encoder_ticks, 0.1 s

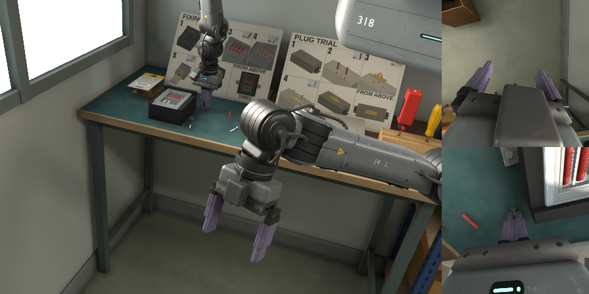R joints 4 93 -120 89 27 4 -109, -100 -641 19, 0 0 -100, 33 -94 0, 4. L joints 27 -5 -48 87 22 -100 26, 512 -44 165, 27 3 -96, 1 -100 -3, 94. Torso joints 542. Base. Camera 964 244 659, -69 -52 -51, -64 76 10
2092,3109,680,3059,2350,2099,808,4,2352,1992,1507,3038,2296,912,2342,94,542,0,0,2048

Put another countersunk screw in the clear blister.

2087,3168,693,3111,2339,2111,776,0,2352,1992,1507,3038,2296,913,2342,94,542,0,0,2048
